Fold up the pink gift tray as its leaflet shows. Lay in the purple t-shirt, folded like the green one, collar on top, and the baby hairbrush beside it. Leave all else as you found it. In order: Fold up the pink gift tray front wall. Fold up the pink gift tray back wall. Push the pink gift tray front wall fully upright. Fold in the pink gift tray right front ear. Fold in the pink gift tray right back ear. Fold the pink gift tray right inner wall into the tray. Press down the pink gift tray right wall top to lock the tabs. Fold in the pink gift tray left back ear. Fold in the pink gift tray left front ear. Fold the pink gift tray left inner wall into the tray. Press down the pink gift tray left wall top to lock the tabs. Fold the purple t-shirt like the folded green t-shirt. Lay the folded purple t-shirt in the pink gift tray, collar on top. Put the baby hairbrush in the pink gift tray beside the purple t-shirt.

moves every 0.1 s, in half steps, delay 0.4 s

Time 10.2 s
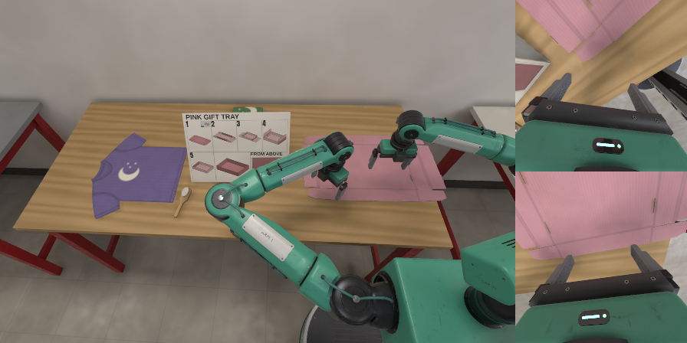C554 R613709400500600500600500496110e701667370 L555711381500600500560500420110e472671342

R505502496500494500500 L510498507500502500500
R509504494500486500500 L517498514500506500500
R515508491501476498500 L528500523500510500500
R518512488503470499500 L535502530500512500500
R518514488503468499500 L537506534500514500500
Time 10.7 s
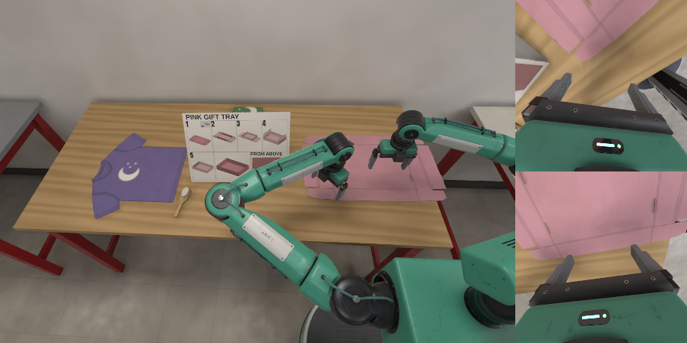C554 R613709400500600500600500496110e701667370 L555711380500600500560500420110e472671342

R518514488501468498500 L537506534500514500500
R518514488501468498500 L536508533500514500500
R518514488501466498500 L536508533502516501500
R518512488501466498500 L535510535502516501500
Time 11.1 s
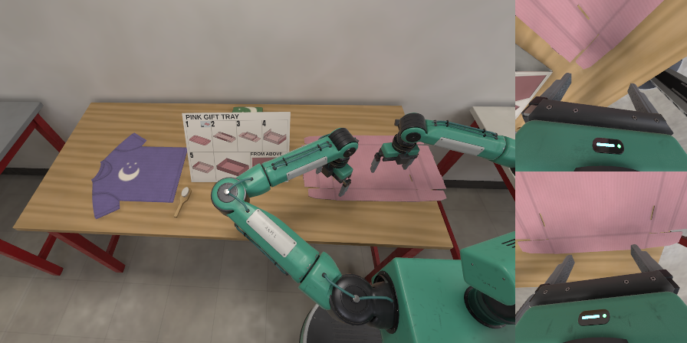C554 R616711398500600501599499512110e704668370 L560712386500600500555500417110e477670348

R518512488502468497500e512504496 L535512535500514500500
R516514487502468497500e519502493 L533514534501514498500
R516514487501468498500 L530516534501516498500e536502526
R518514488501468498500 L530516534500516500500
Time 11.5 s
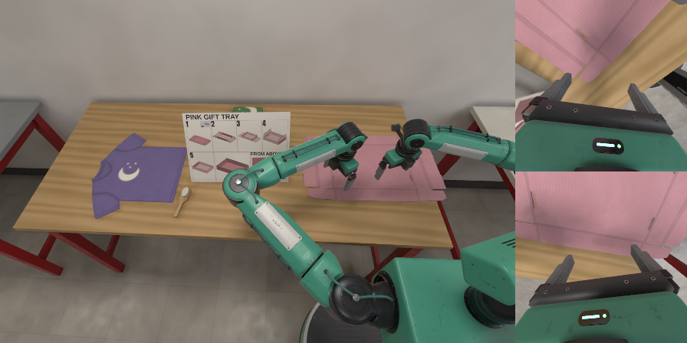C554 R619715396501600502593498535110e708671369 L568714393500600500546500411110e484671355

R518512488501468498500 L532516535500516500500
R518514488501468498500 L530520534501516498500
R517512489501468498500 L527520535503516499500
R515512488503468499500 L527520535502516501500
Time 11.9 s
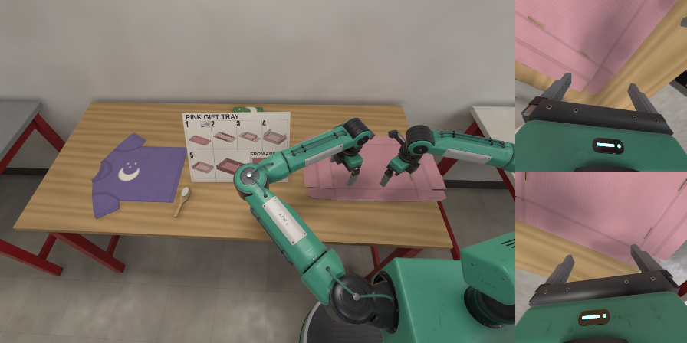C554 R623718394502600504582496557110e711672367 L574717401500600499535499407110e492672361

R516512487503468499500 L527522535500516500500
R518514488501468498500 L525524535501516498500
R518514488501466498500 L523524534501516498500
R516514487502466497500 L521526533500514500500
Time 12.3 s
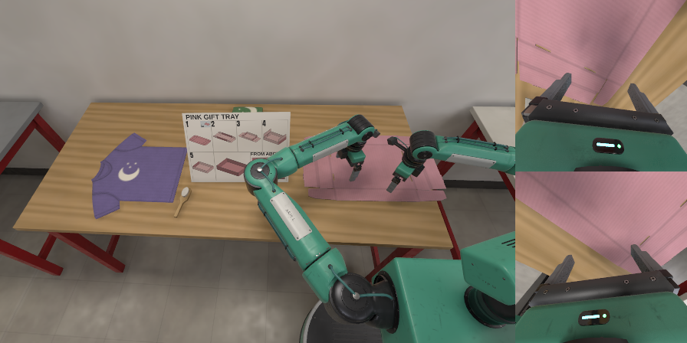C554 R626721392502600505566494575110e715674366 L580722409500600500524500403110e499674366

R516512487502468497500 L520528532502512501500
R515512488501468498500 L518532531502510501500
R517514489501468498500 L516534530501510498500
R517514489501468498500e515504491 L515536529501510498500e527516513
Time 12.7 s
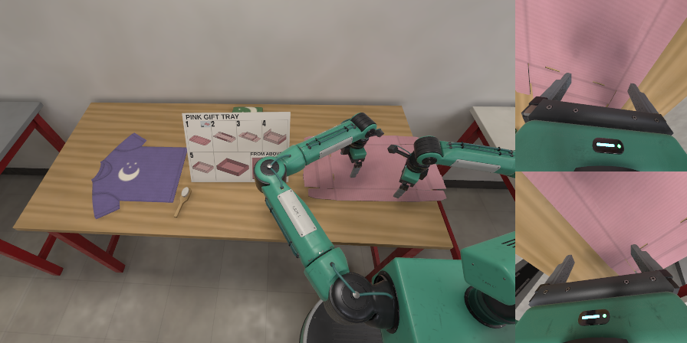C554 R630724390502600507546493589110e719676364 L586727417500600499512499401110e506677370

R513514487501470498500e518502490 L511536527500510500500e527512510
R512510489501474498500 L510530521500508500500
R510508492501480498500 L507522514500506500500
L503508507
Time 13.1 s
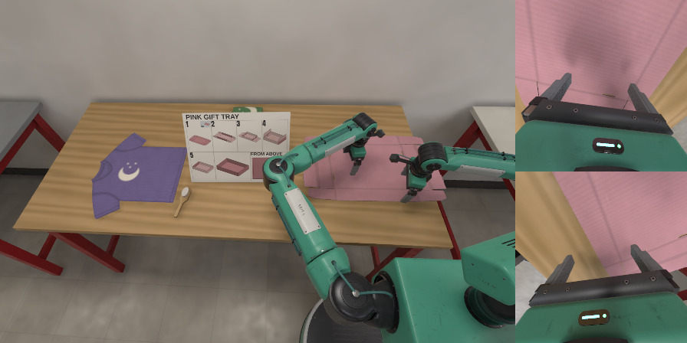C554 R633727387501600509523491597110e723678362 L590734424500600500504500400110e512681373

hold
L501498498503500499500
R499498497
hold
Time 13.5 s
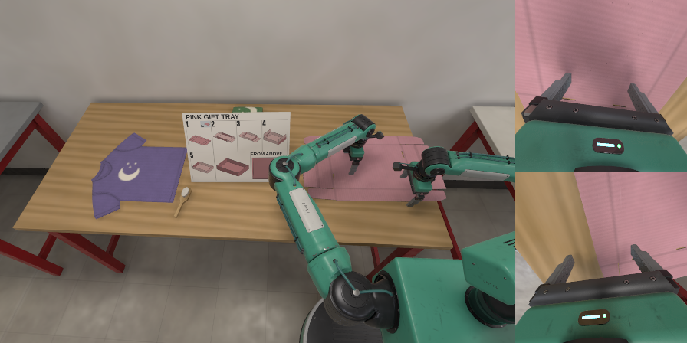C554 R636730386501599510504490599110e726679361 L592741429500600499498499400110e517683375

hold
hold
R499496497 L497498498
R501496496
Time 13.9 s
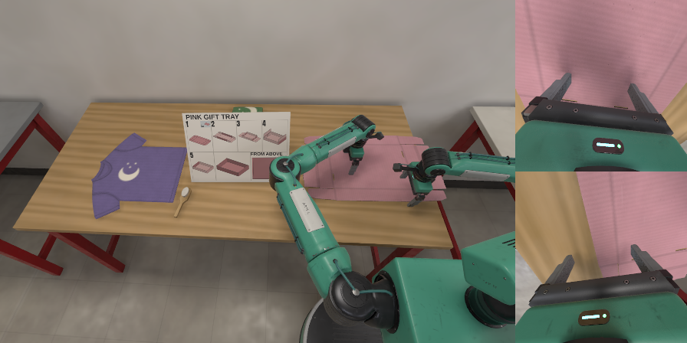C554 R636730386501599510503490599110e726679361 L592741430500600500497500400110e517683375

hold
hold
hold
hold
L501504498
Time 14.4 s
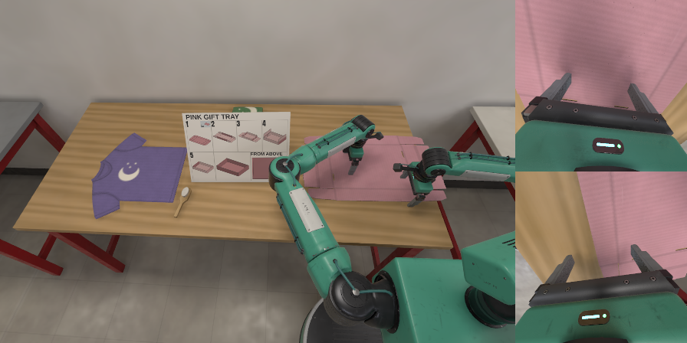C554 R636730385501599510503490599110e727679360 L591741430500600500497500400110e516683375

L501506498
L499508497
L498508499
L498508499
L501506498
L501506498
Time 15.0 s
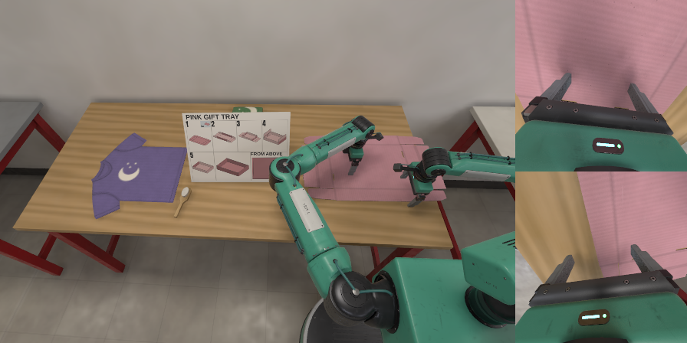C554 R636730385501599510503490599110e727679360 L592742430500600500497500400110e517684375

L501508498
L499508497
L499498497
hold
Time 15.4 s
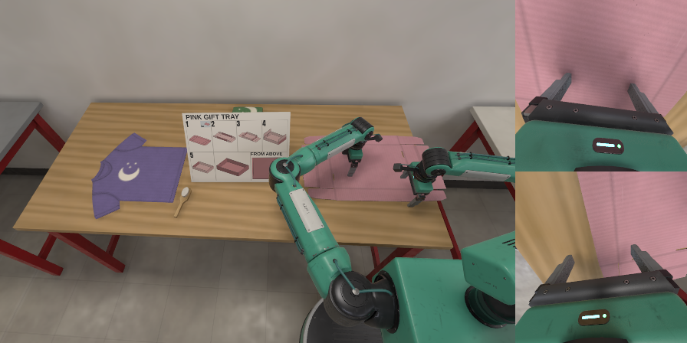C554 R636730385501599510503490599110e727679360 L591744430500600500497500400110e517685375

hold
hold
hold
hold
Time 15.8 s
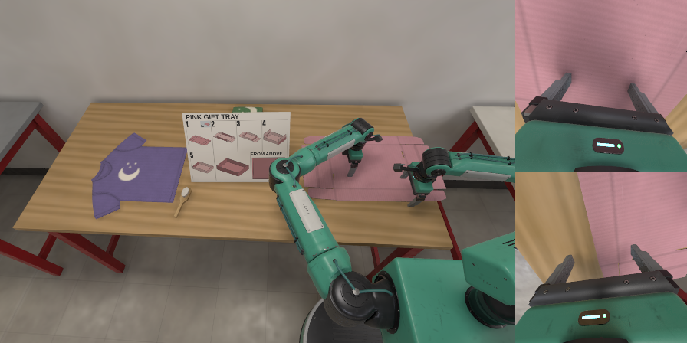C554 R636730385501599510503490599110e727679360 L591745430500600501497501400110e516685375

L499500497
L499502497497500501500
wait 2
L500502493
L500502486
L498502477
